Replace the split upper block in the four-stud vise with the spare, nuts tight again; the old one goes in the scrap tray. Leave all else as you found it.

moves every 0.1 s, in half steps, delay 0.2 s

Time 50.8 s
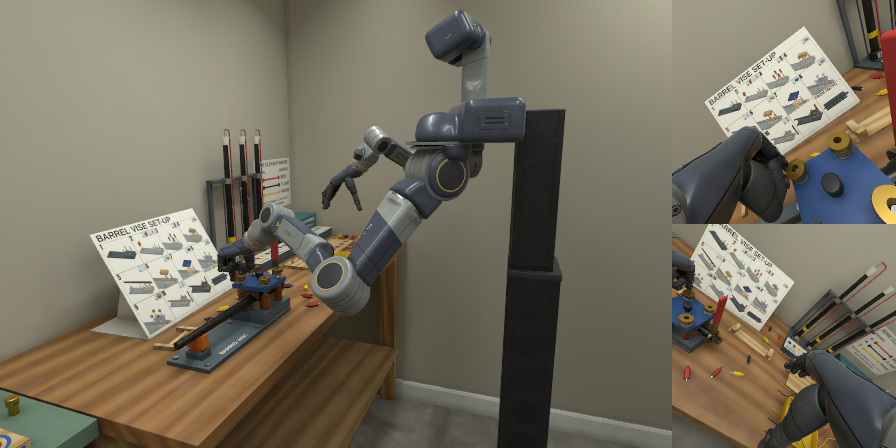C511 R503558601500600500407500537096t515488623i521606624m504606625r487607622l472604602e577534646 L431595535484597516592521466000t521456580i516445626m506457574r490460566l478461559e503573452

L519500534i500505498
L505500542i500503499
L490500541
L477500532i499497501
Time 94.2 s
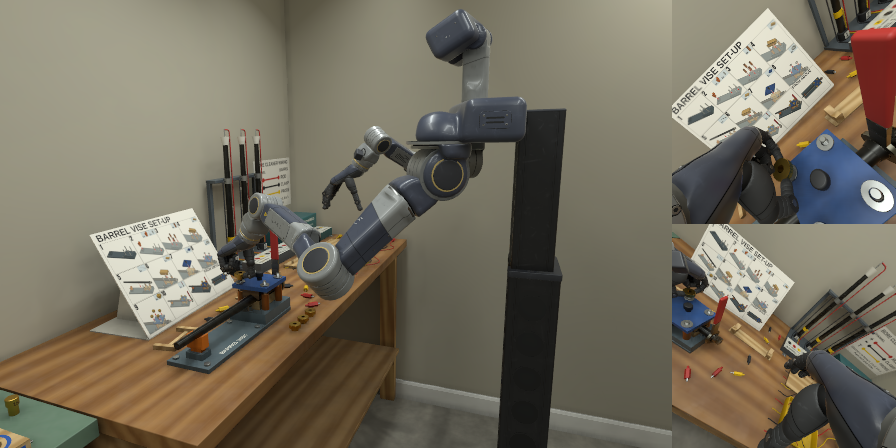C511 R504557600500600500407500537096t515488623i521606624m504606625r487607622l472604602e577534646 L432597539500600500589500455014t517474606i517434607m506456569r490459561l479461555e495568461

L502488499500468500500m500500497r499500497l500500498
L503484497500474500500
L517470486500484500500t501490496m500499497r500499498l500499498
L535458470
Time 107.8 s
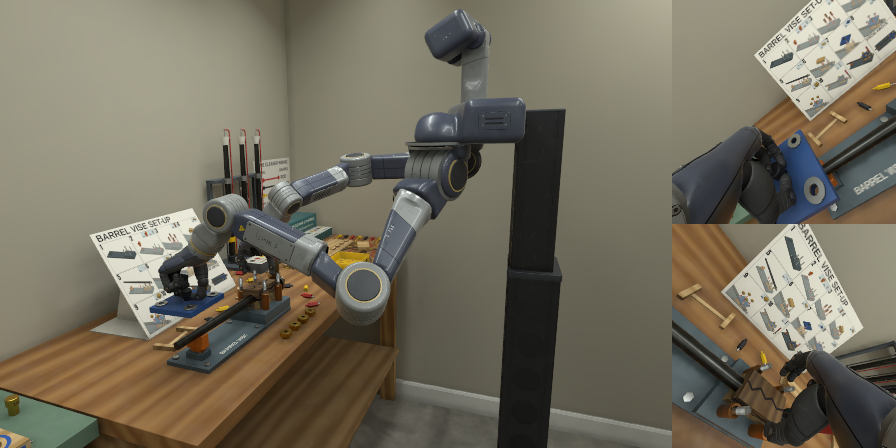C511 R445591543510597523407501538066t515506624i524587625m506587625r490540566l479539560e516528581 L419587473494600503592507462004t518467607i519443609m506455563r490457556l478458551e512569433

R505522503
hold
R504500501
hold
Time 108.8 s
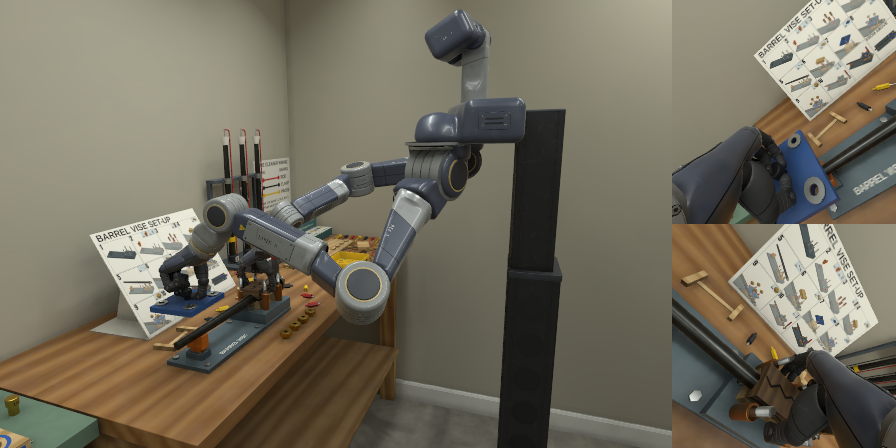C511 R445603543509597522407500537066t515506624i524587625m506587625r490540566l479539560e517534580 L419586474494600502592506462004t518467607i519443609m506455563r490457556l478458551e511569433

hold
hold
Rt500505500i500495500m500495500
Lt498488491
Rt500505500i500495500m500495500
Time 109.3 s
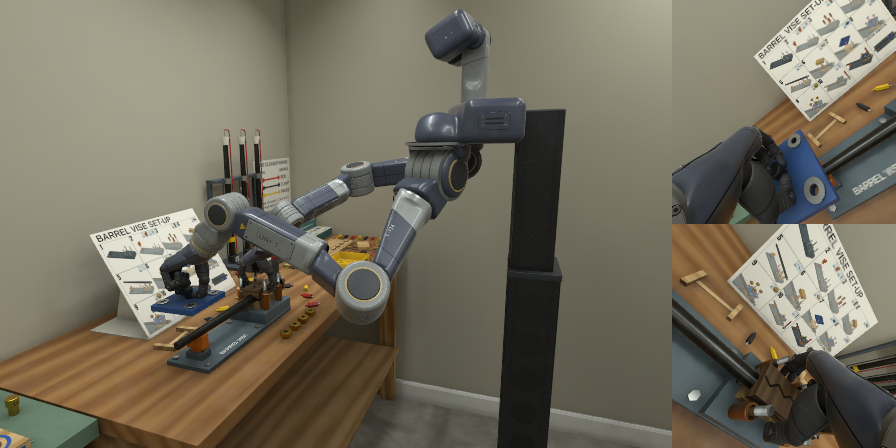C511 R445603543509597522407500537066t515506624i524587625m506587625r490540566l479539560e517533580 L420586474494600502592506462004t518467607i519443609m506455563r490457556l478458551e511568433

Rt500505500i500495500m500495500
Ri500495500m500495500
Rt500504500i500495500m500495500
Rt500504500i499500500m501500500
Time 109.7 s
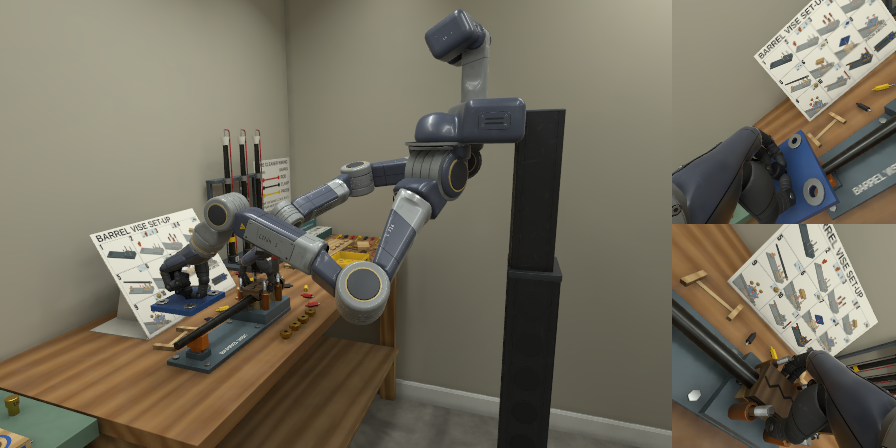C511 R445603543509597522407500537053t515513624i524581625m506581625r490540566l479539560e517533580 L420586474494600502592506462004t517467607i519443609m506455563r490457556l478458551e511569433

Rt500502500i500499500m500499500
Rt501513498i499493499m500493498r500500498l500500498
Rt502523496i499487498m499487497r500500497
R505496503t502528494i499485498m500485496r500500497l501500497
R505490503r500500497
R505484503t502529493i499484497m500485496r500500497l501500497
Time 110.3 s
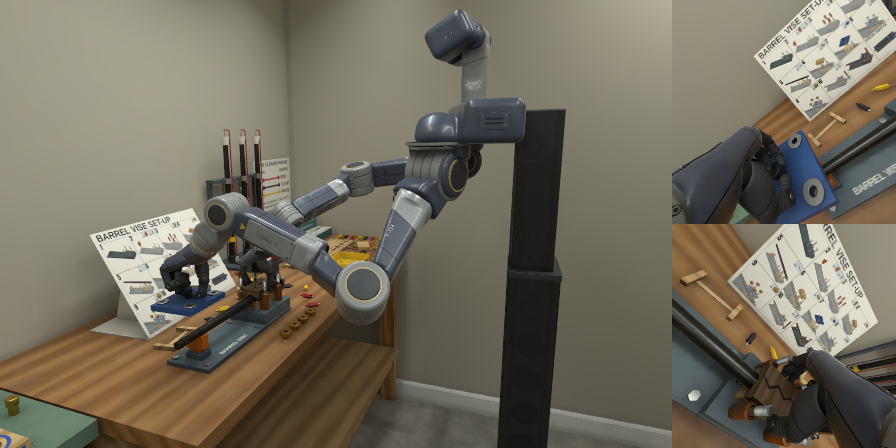C511 R445603543509597522407500537047t515516624i523578625m506578625r490540565l479539558e517533580 L420586474494600502592506462004t517467607i519443609m506455563r490457556l478458551e511569433

R504476501r500500497
R504468501r500500497l500500498
R505458503r500500497l500500498
R505450503
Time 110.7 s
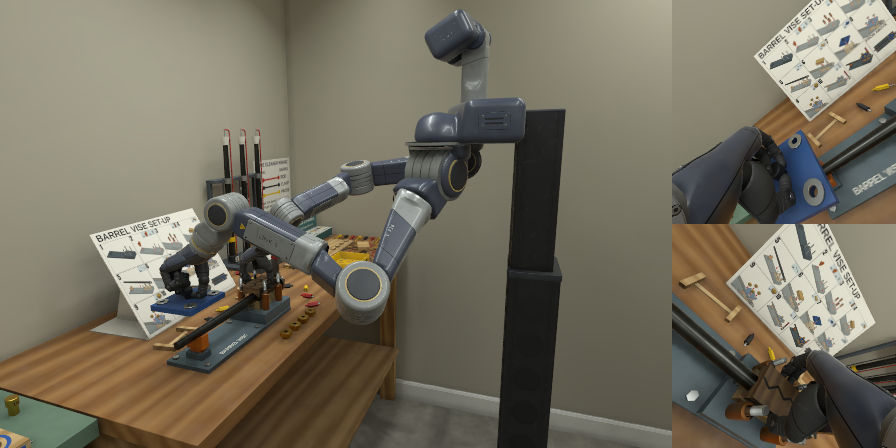C511 R445600543509597522407500537046t515516624i524577625m507577625r490540561l479539555e516532581 L420586474494600502592506462004t517467607i519443609m506455563r490457556l478458551e511569433

R505444503r500501498l500501498e496468499
R511438503
R528432502
R555440502r499501499l500501499 Lt498488491i505522481
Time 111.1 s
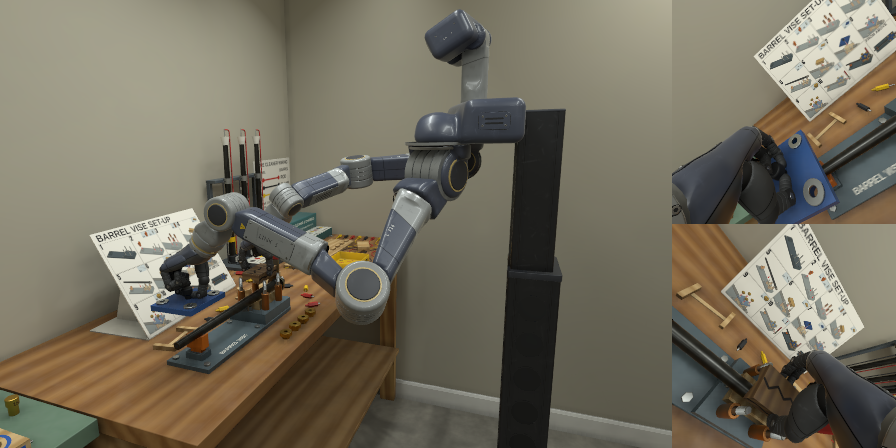C511 R445590543509597522407500537046t515516624i524577625m507577625r490540558l479540553e516527583 L420586474494600502592506462004t517467607i519443609m506455563r490457556l478458551e511568433

R591466503e507480544 Le496496499
R615488506e512486551
R622498516r500501499l500501499
R609500539
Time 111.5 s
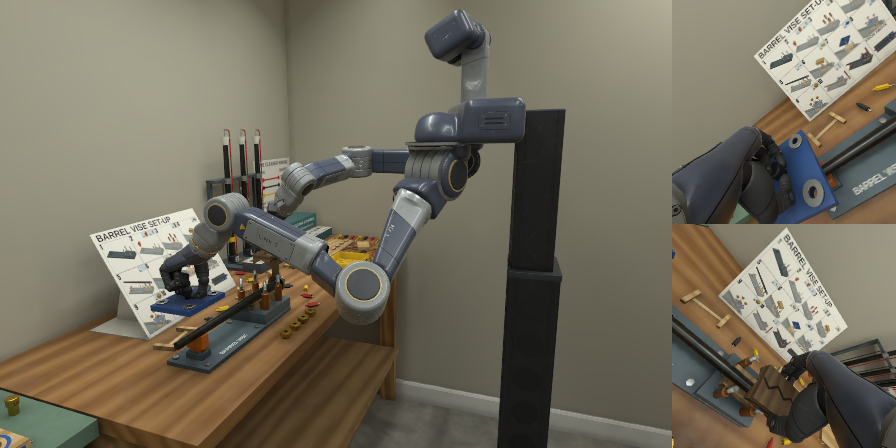C511 R456579543508597522407500537046t515516624i524577625m507577625r490541557l478541552e517521590 L420586474494600502592506462004t516467607i519443609m506455563r490457556l478458551e511569433

R575500577e532496582
R542500606e544494593
R523500621e556496598
R516502623e565494595 Le498498501
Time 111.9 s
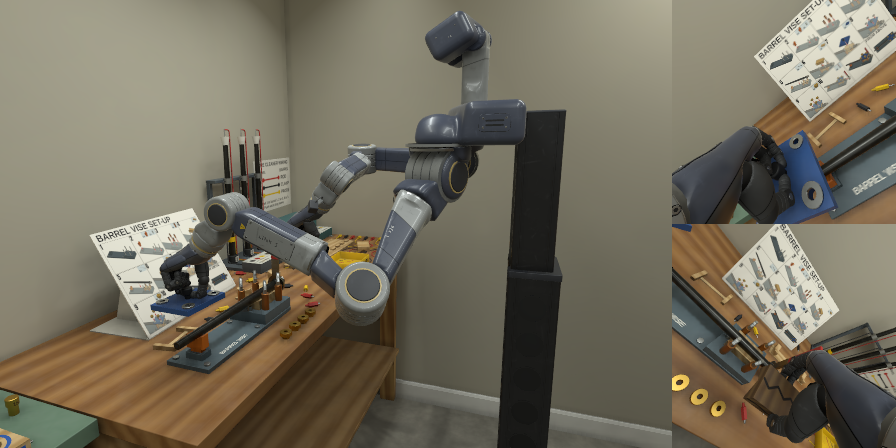C511 R477579552508597522407499537046t515516624i524577625m507577625r490542556l478542551e522520605 L420586474494600503592506462003t516467607i519443609m506455563r490457556l478458551e511569433

R513502622e573490586
R517504620e582494581
R524510618502500499500e586500574
R532520616e592502567
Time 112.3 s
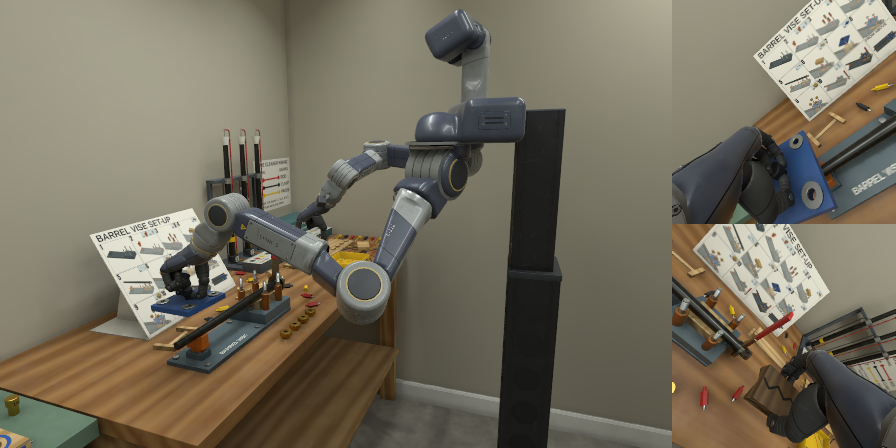C511 R481580578509597522407500537046t515516624i524577625m507577625r490542556l478542551e538518626 L420586474494600502592506462003t515467607i519443609m506455563r490457556l478458551e511569434

R540526613e598506557
R544530612e598508547
R541528611500502500500e601506540 Lt501488492i505522480
R541528611e597504528
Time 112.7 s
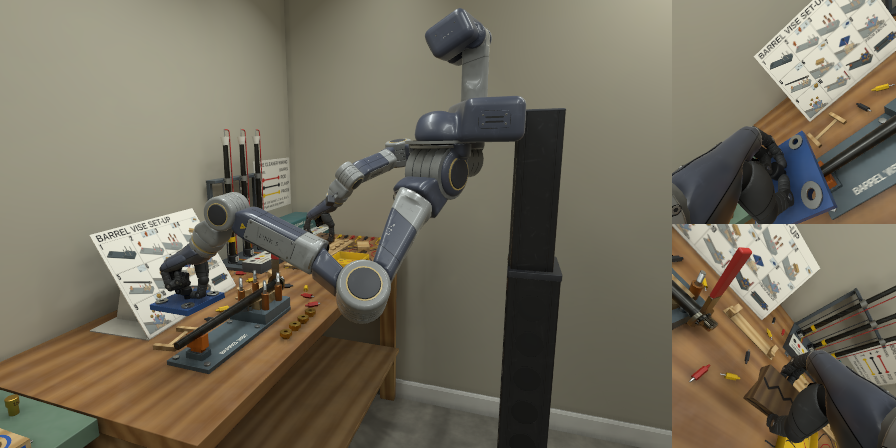C511 R486583600509597523407500537046t515516624i524577625m507577625r490542556l478542551e559518641 L420586474494600502592506462003t515467607i519444609m506455563r490457556l478458551e511569433

R541530611e595506521
R541528611e588502512 Le498494501
R541528611e582500508
R540530607e568504502
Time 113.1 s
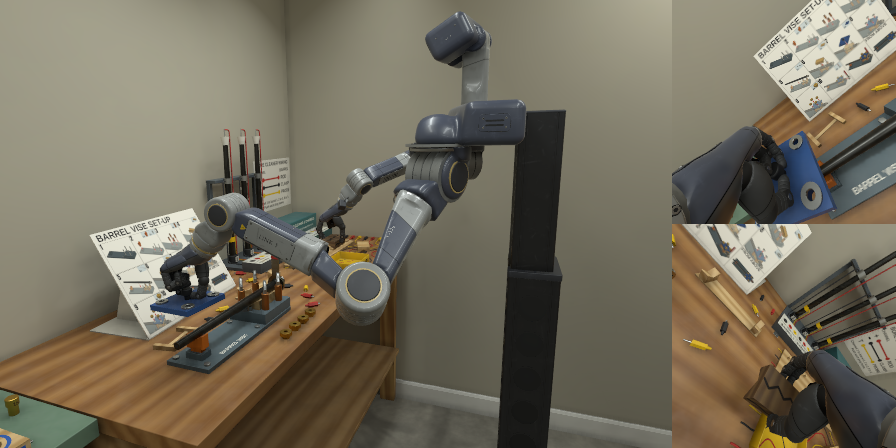C511 R496591628510597523407500538046t515516624i524577625m507577625r490542556l478542551e581519648 L420586474494600502592506462003t514467607i519444609m506455563r490457556l478458551e511569433

R537528597e554502500
R533526584e535504497
R525530566e525510499
R518534543e508518500
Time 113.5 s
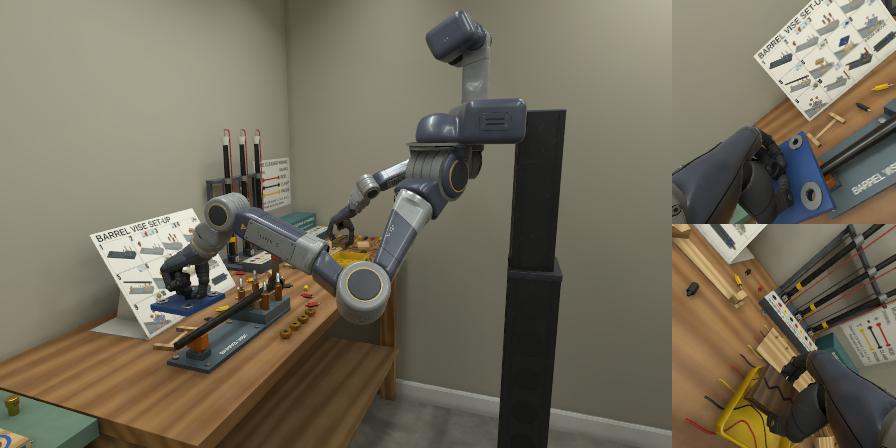C511 R504597648510597523407500538046t515516624i524577625m507577625r490542556l478542551e597519648 L420586474494600502592506462003t514467607i519444609m506455563r490457556l478458551e511569434

R508530520 Lt502488491
R506524505
R504512499
hold
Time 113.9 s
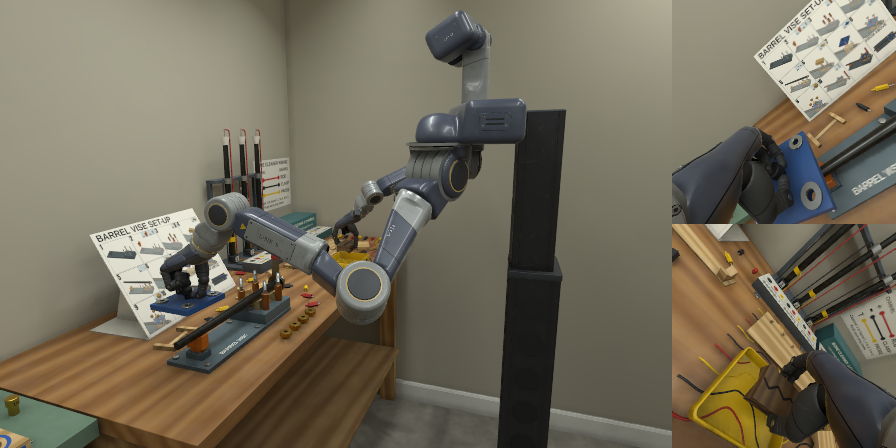C511 R508605661509597523407500538046t515516624i524577625m507577625r490542556l478542551e600522648 L420586474494600502592506462003t514467607i519444609m506455563r490457556l478458551e511569433

hold
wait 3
R501500497
hold
Lt503488492
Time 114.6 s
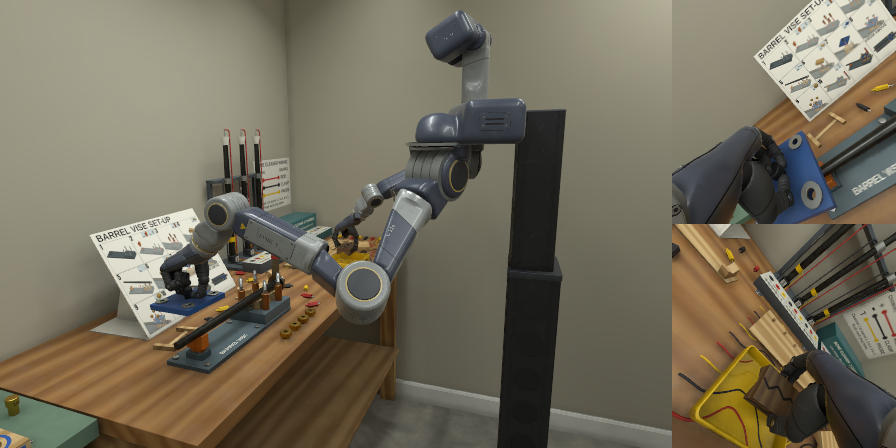C511 R508606661509597523407500538046t515516624i524577625m507577625r490542556l478542551e600524648 L420586474494600502592506462003t515467607i519444609m506455563r490457556l478458551e511569433

hold
hold
R504520499
R506542498
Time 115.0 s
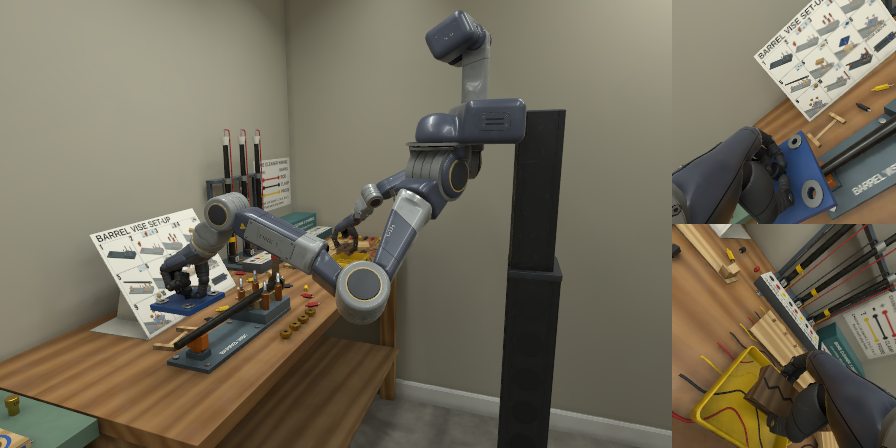C511 R508606661509597523407500538046t515516624i524577625m507577625r490542556l478542551e600524648 L420586474494600502592506462003t515467607i519444609m506455563r490457556l478458551e511569433

R504548499
R504544499
R504534499
R504522499e491512499
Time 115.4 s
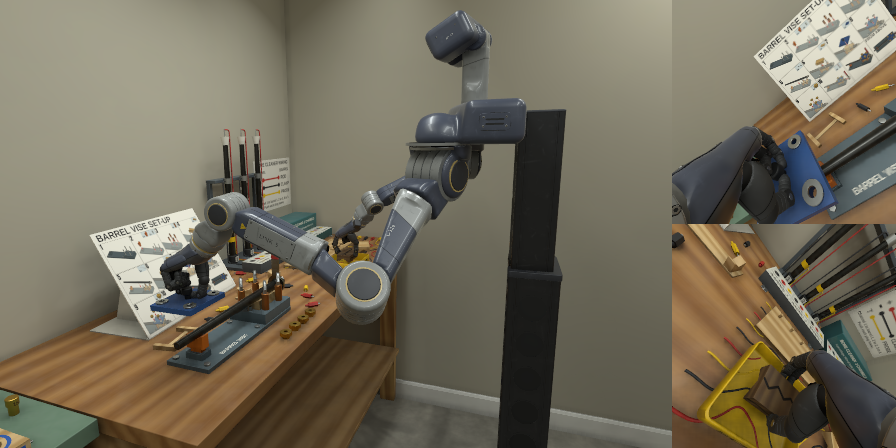C511 R508614660510597523407500538046t515516624i524577625m507577625r490542556l478542551e599530647 L420586474494600502592506462003t515467607i519444609m506455563r490457556l478458551e511569433

R504510501e494502500
hold
hold
R503500501
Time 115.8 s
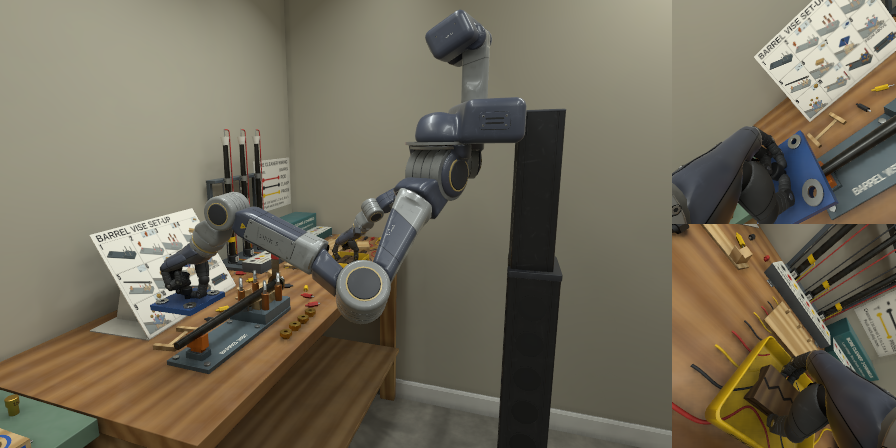C511 R508619660509597523407500538046t515516624i524577625m507577625r490542556l478542551e599534647 L420586474494600502592506462003t515467607i519444609m506455563r490457556l478458551e511569434

Rt502522495i499489498m499489497r500501500
R503498501t501508499i500496499m500496499
R503496501t500499500i500501500m500501500r500499500
Rt500498500i500502500m500502500r500499500
R504494499t500497500i500503500m500503500
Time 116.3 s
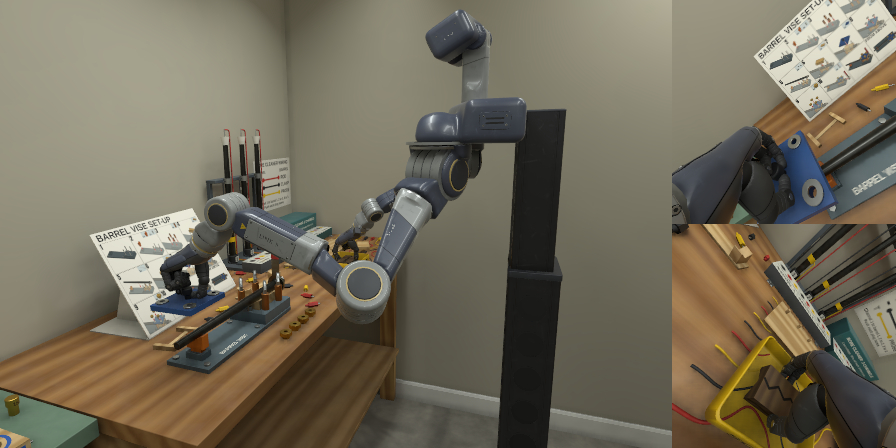C511 R508619660510597523407500538047t515515624i524577625m506577625r490543556l478542551e598534647 L420586474494600502592506462003t515467607i519444609m506455563r490457556l478458551e511569434

R504490499t500497500i500504500m500504500
R504482501t500491500i500510500m500510500r500500503l500498504
R504458501i500508500m500508500r500499503l500499503
R505438509500496500500t500495500r500499507l501498506
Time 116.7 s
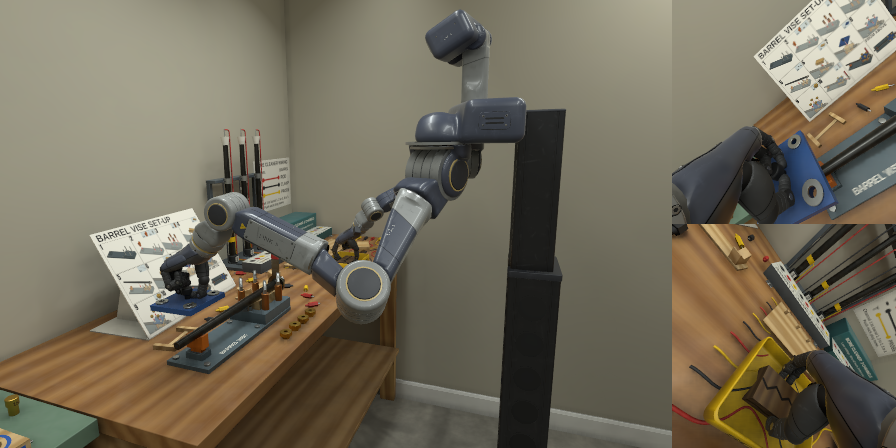C511 R508619660509597523407500538053t515512624i524580625m506580625r490542556l478542551e599533647 L420586474494600502592506462003t515467607i519444609m506455563r490457556l478458551e511569434

R516442543500486500500l501500503e508426506
R525456578497478499500l500500503e506412500 Le496496499
R526472590498478501500r500500502l500500502e501432497
R521486581501482502500r500500502
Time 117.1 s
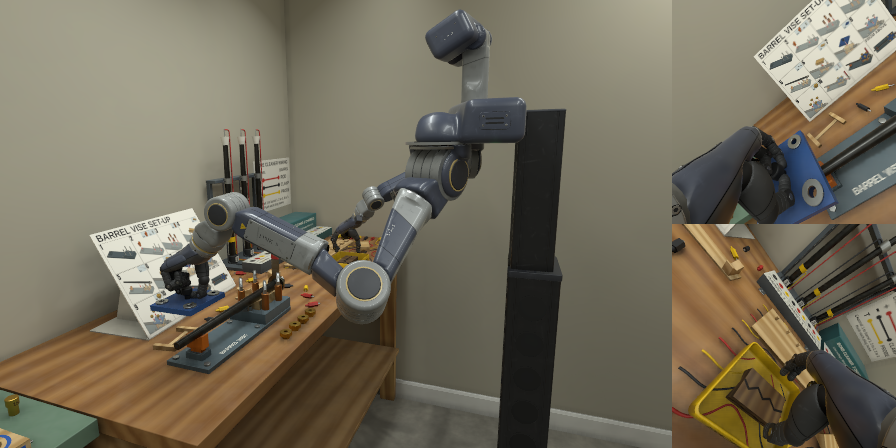C511 R509608664509597523406500533069t515504624i524589625m507589625r490540563l479540556e601523648 L420586474494600502592506462003t515467607i519444609m506455563r490457556l478458551e511569434

R520494576501484502500r500500502
R520496578500482500500l500500501e531576499 Le496498499
R524496583500478500500e533614492
R529498585500478500500
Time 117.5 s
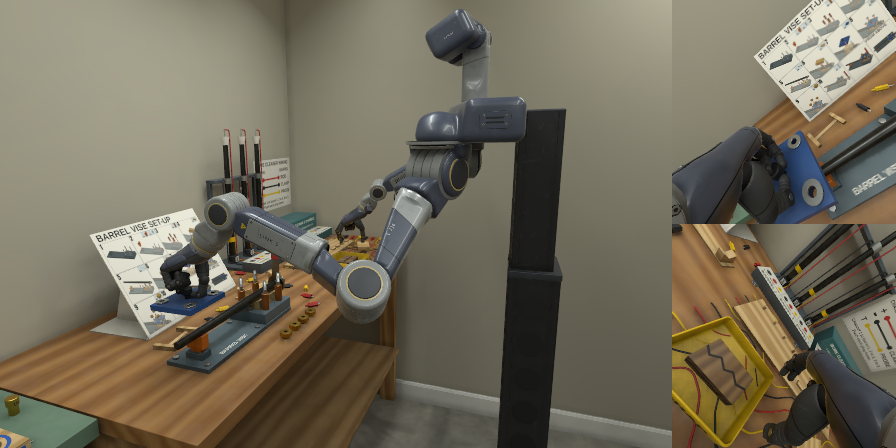C511 R514604683505597524402500520069t515504624i524589625m506589625r490540565l478540558e603515647 L420586474494600502592506462003t516467607i519444609m506455563r490457556l478458551e511568434

R526498578500480500500l501499501 Lt503488492
R519498559500484500500
R510498532503490501500
R505498509503496501500
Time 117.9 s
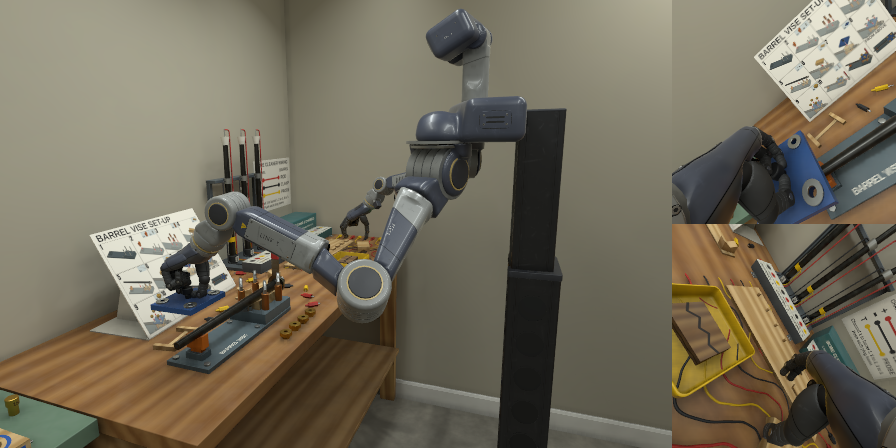C511 R519603701501597524400500505069t515505624i524589625m506589625r490540566l478540559e605534646 L420586474494600502592506462003t516467607i519444609m506455563r490457556l478458551e511568434

R504498501
L504490499
B500499500
B500491500
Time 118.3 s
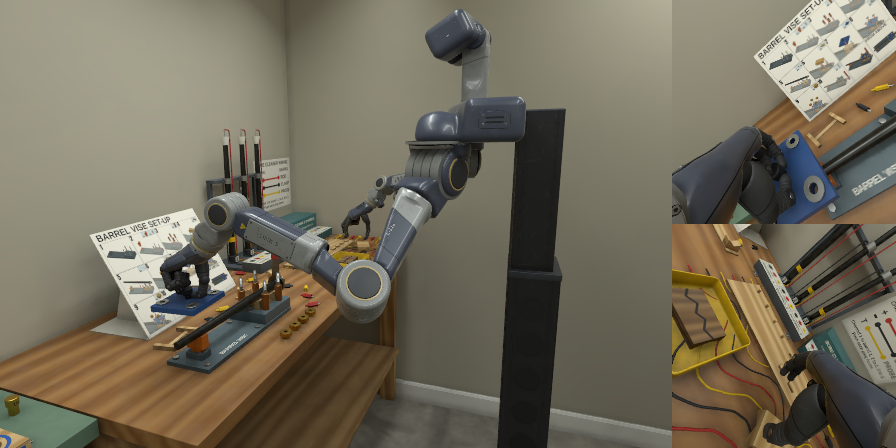C511 R520603705500597524400500500069t515505624i524589625m506589625r490540566l479539560e603537645 L420586474494600502592506462003t517467607i519444609m506455563r490457556l478458551e511568434

B500476500
B500463500
B500459500
B500464500
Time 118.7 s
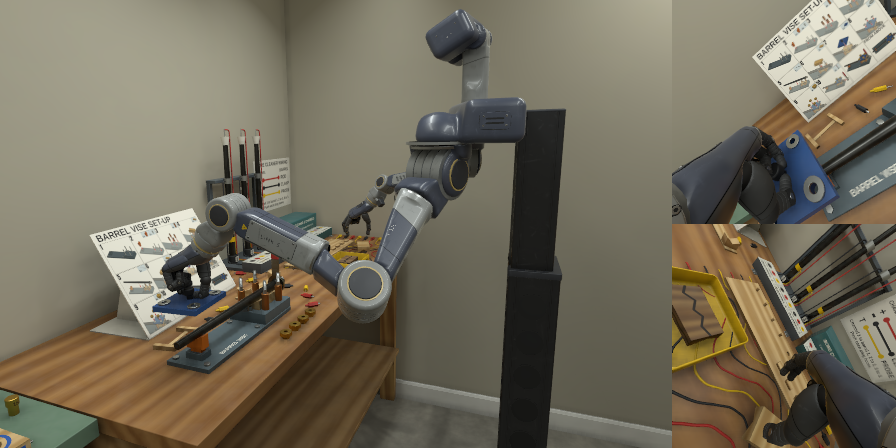C511 R521602708500597525400500500069t515505624i524589625m506589625r490540566l479539560e605537650 L421587477494600503592506462003t517467607i519444609m506455563r490457556l478458551e513568438

Li505521481 B500476500
hold
hold
hold
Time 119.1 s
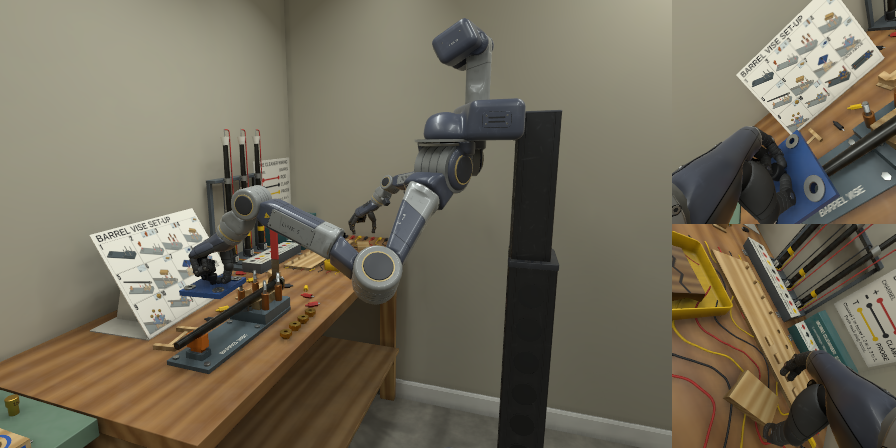C511 R528605726500597524400499500069t515505624i524589625m506589625r490540566l479539560e610537664 L428585496494600501592506462003t517467607i519444609m506455563r490457556l478458551e519568452

hold
hold
hold
hold
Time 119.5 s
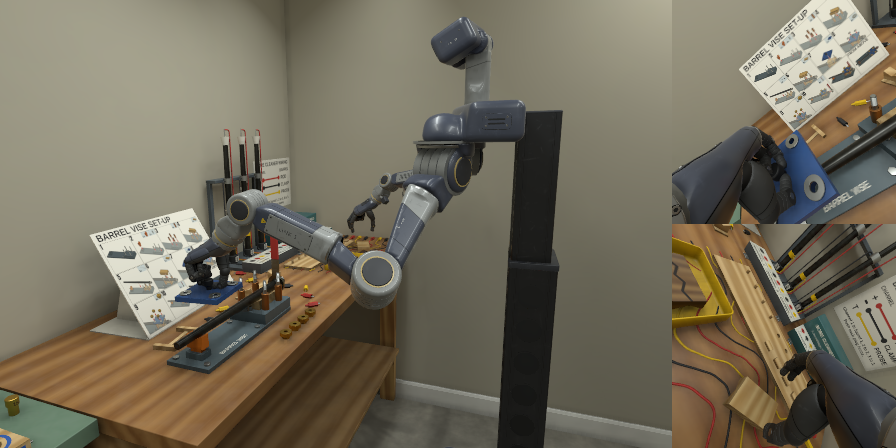C511 R526602722500597525400500500069t515505624i524589625m506589625r490540566l479539560e610537664 L426587491494600503593506463003t517467607i519444609m506455563r490457556l478458551e519568452

hold
hold
hold
R501526497
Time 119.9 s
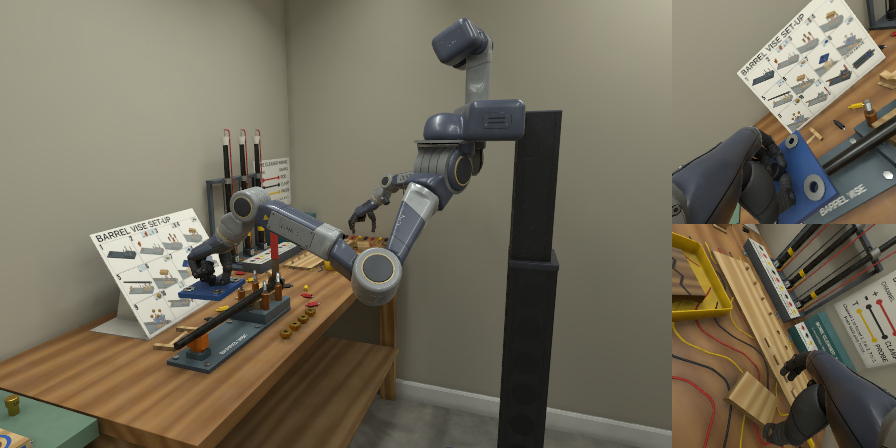C511 R527604724500597524400500500069t515505624i524589625m506589625r490540566l479539560e610537664 L427586493494600502592506462003t517467607i519444609m506455563r490457556l478458551e519568452

R502556499 L505490503
R502566499
R502558499
R503544497
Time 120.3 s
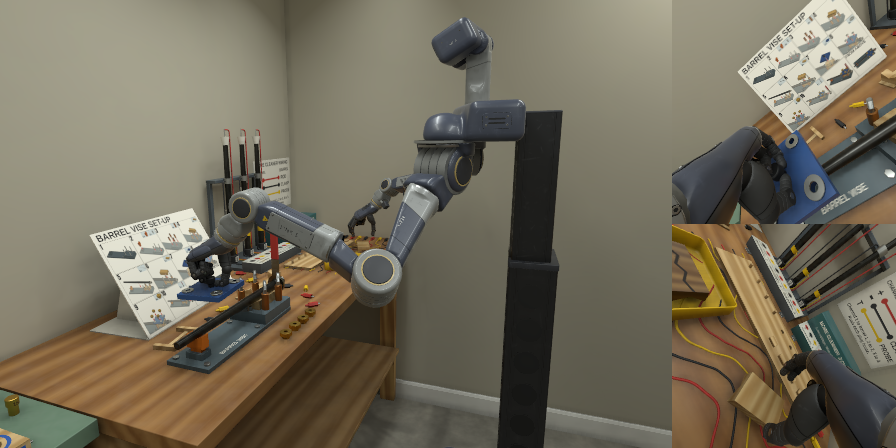C511 R527607723500597524400500500069t515505624i524589625m506589625r490540566l479539560e609541663 L427586492494600502592506462003t517467607i519444609m506455563r490457556l478458551e519568452

R503528497
R504512499e491504499
Re492496502
hold
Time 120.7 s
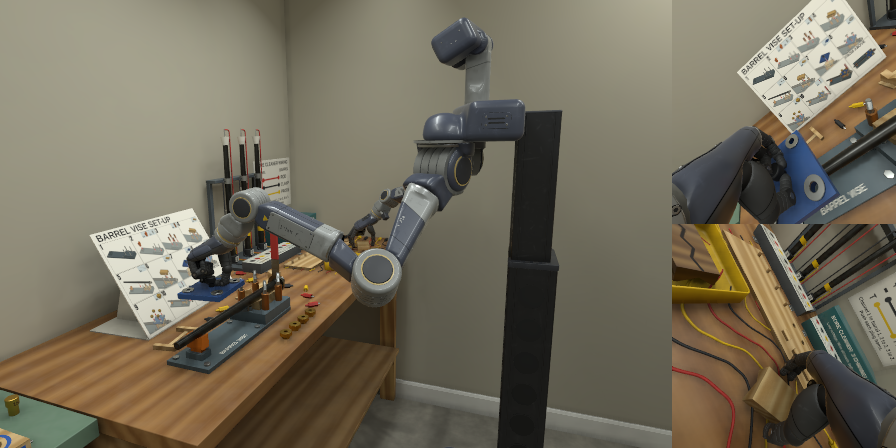C511 R527620723500597524400500500069t515505624i524589625m506589625r490540566l479539560e606547661 L427586493494600502592506462003t517467607i519444609m506455563r490457556l478458551e519568452

R502498499
Rt500504500i500495500m500496500
Rt500505500i500494500m500495500
Ri500494500m500495500
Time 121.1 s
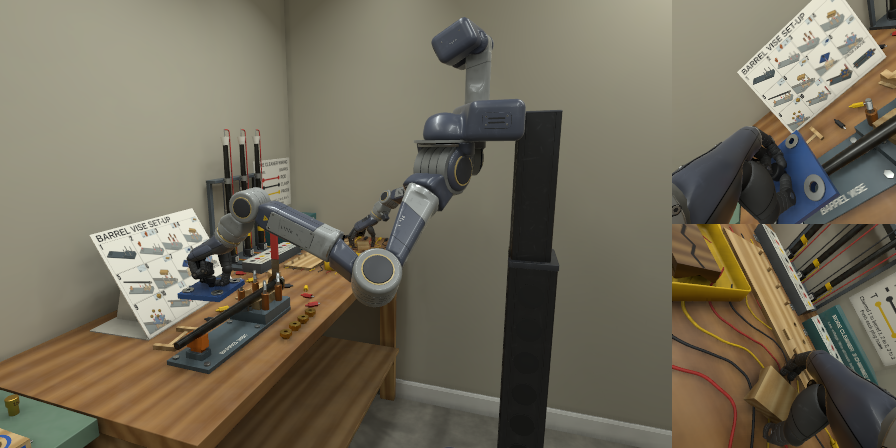C511 R527620723500597525400500500069t515505624i524589625m506589625r490540566l479539560e606547662 L427586493494600502592506462003t517467607i519444609m506455563r490457556l478458551e519568452

Rt500504500i500495500m500495500
Rt500504500i500495500m500495500
Rt500504500i500495500m500495500
Rt500504500i500495500m500495500
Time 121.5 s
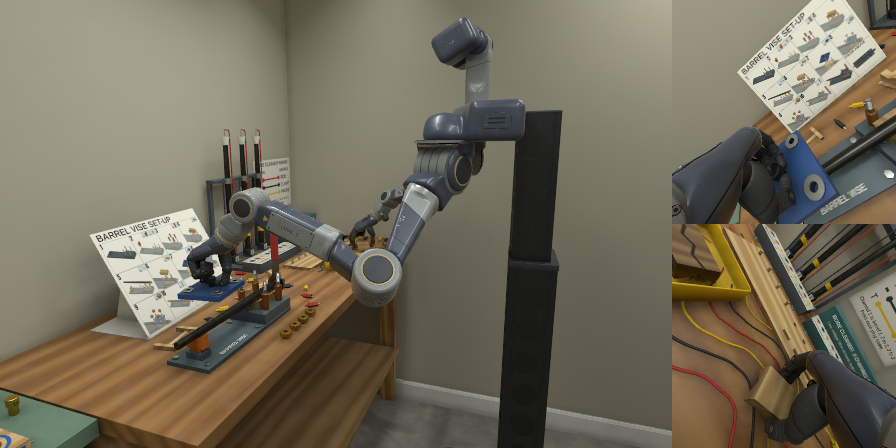C511 R527620723500597525400500500056t515510624i524581625m506582625r490540566l479539560e605547662 L427586493494600502592506462003t517467607i519444609m506455563r490457556l478458551e519568452

Rt500504500i500495500m500495500
Rt500499500i499500500m500495500
Rt500505500i499498500m500498500
Rt501518498i499493499m500494498r500500498l500500498
Rt502529495i499487498m499489497r500500497
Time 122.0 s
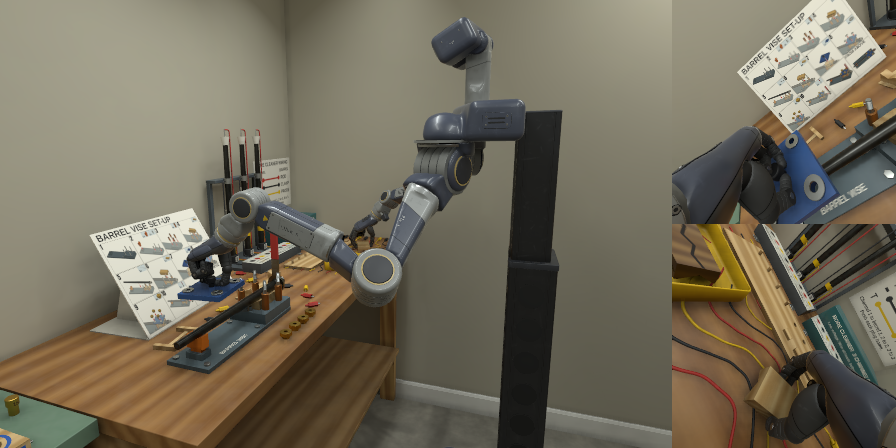C511 R527620723500597525400500500049t515512625i524576625m506577625r490540566l479539560e605547662 L427586493494600502592506462003t517467607i519444609m506455563r490457556l478458551e519568452

Rt502530493i499486497m499487496l501500497
R504494499t502530493i499484497m499485496r500500497
R502488499i499483497r500500497l501501497
R502478499r500500497
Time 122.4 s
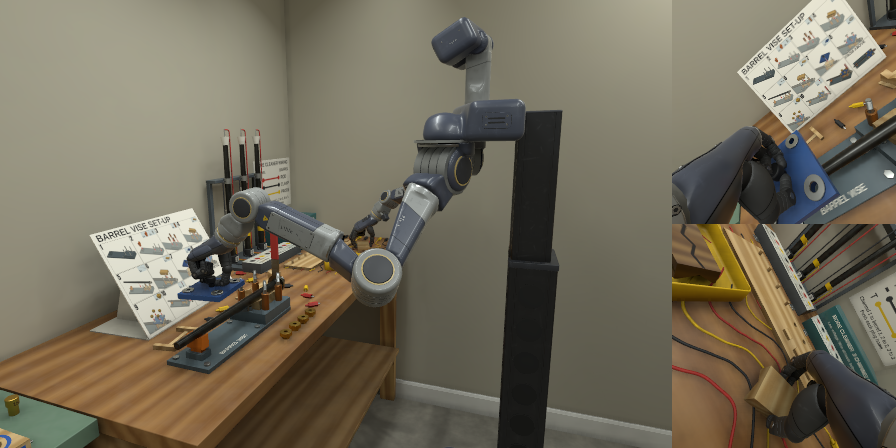C511 R527620723500597525400500500046t515515624i524576625m506576625r490540563l479539558e606547662 L427586493494600502592506462003t517467607i519444609m506455563r490457556l478458551e519568452

R504468499r500500497l500500498
R506450498r500500497l500500498
R502434493e518458509
R494426466498508501500e525440513
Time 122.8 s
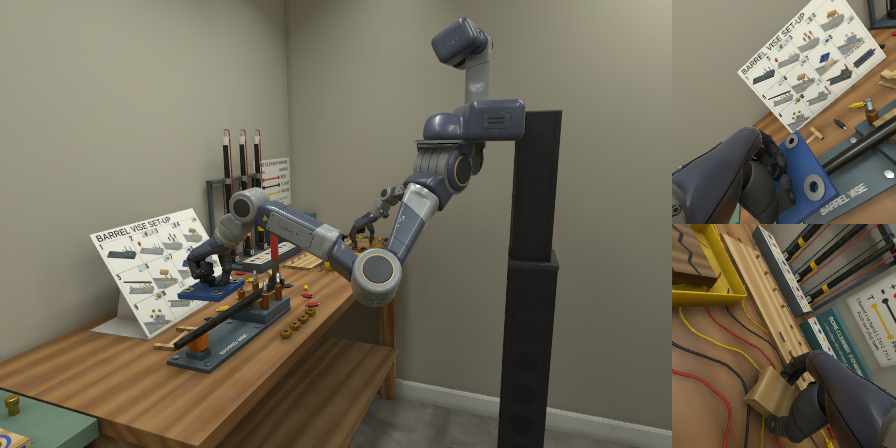C511 R527617723500597525400500500046t515515625i524576625m506576625r490540560l479540555e607545662 L427586493494600502592506462003t517467607i519444609m506455563r490457556l478458551e519568452

R484428436498516501500r500501498l500501498
R482444416500518500500
R480460410500520500500e506416506
R482474424498516501500r499501499l500501499e493428504
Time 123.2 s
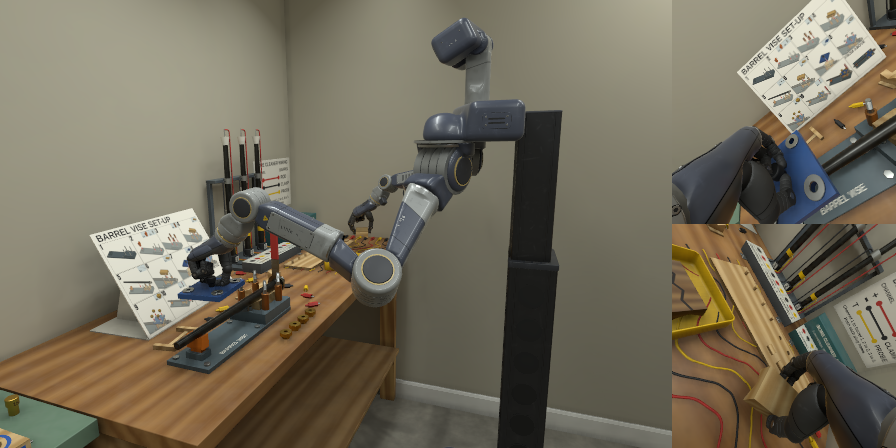C511 R525603718501597524400500505046t515515625i524576625m506576625r491540558l479540553e614532664 L427586493494600502592506462003t517467607i519444609m506455563r490457556l478458551e519568452

R488482443498512501500e488450502
R495490470e492474500
Rr500502500
hold
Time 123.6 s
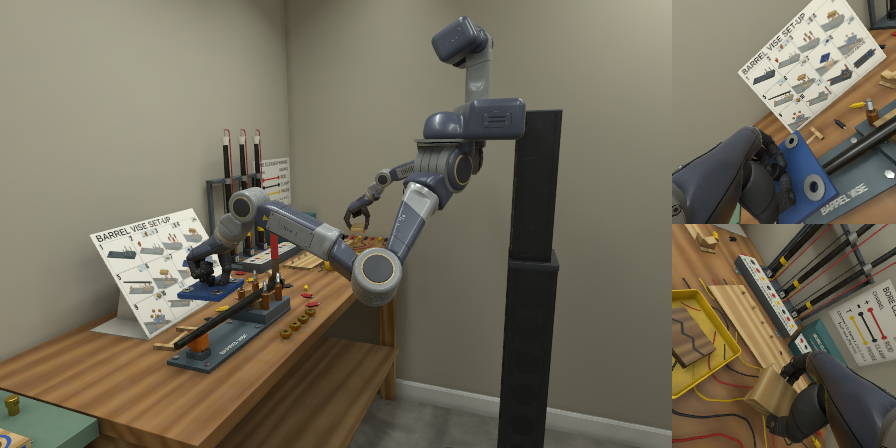C511 R521595701504597524401500517046t515515625i524576625m506576625r490541556l478541551e615517665 L427586493494600502592506462003t517467607i519444609m506455563r490457556l478458551e519568452

hold
hold
hold
B500504500
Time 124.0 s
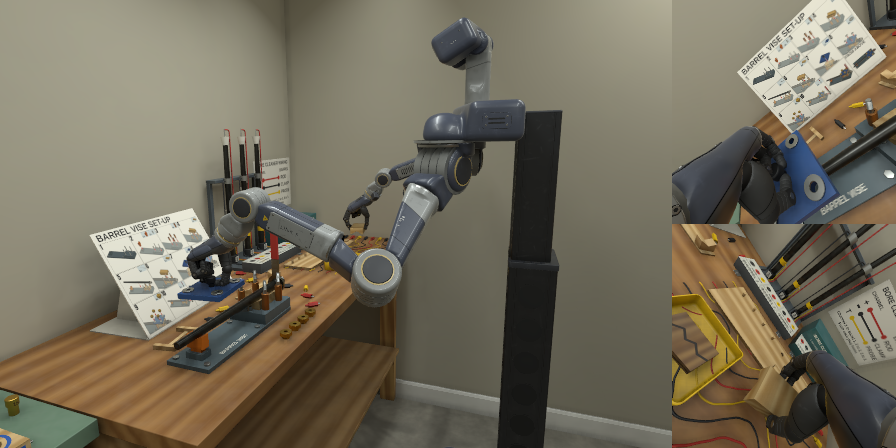C511 R520595699504597524402500518046t515515625i524576625m506576625r490543556l478542551e614516665 L427586493494600502592506462003t517467607i519444609m506455563r490457556l478458551e519568452

B500517500
B500532500
B500541500
B500541500
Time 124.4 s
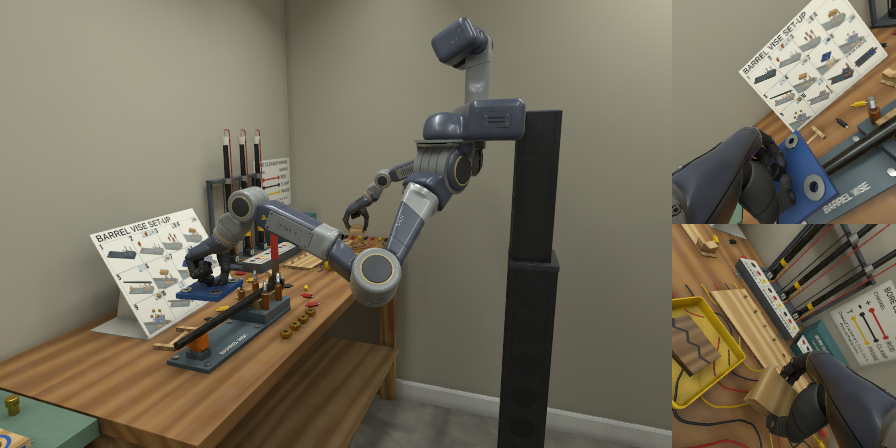C511 R519596696504597523402500519046t515515625i524576625m506576625r490543556l478542551e613516662 L426585490494600502592506462003t517467607i519444609m506455563r490457556l478458551e518568449

B500531500
B500515500
R512508517 Lt501488492i506522480
hold
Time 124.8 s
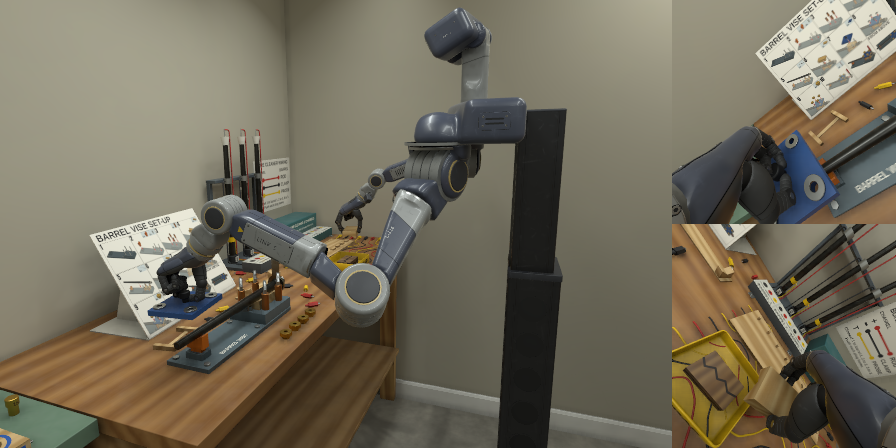C511 R512593678505597525402500518046t515515625i524576625m506576625r490543556l478542551e607516647 L419587472494600503593506463003t517467607i519444609m506455563r490457556l478458551e512568434

Li505521481
hold
hold
Li505522480
